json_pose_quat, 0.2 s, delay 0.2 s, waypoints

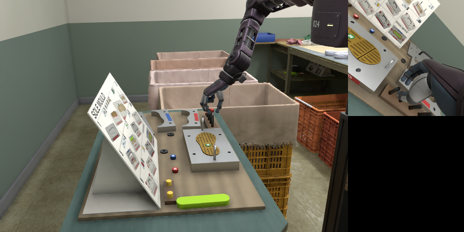R 321 -322 97, 0 1 -100, 100 -6 0, 21, tips 12 23 104, 19 56 105, 5 56 105, -8 34 55, -18 33 50. Base. Camera 607 784 483, -12 -93 -34, -99 13 -2
{"arm": {"position": [0.321, -0.322, 0.097], "rotation": [0.004, -0.729, -0.684, -0.003], "gripper": 0.021, "thumb": [0.012, 0.023, 0.104], "index": [0.019, 0.056, 0.105], "middle": [0.005, 0.056, 0.105], "ring": [-0.008, 0.034, 0.055], "little": [-0.018, 0.033, 0.050]}, "base": [0.000, 0.000, 0.000]}

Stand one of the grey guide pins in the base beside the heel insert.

{"arm": {"position": [0.321, -0.322, 0.091], "rotation": [0.000, -0.725, -0.689, -0.002], "thumb": [0.012, 0.022, 0.104], "ring": [-0.008, 0.034, 0.056]}}
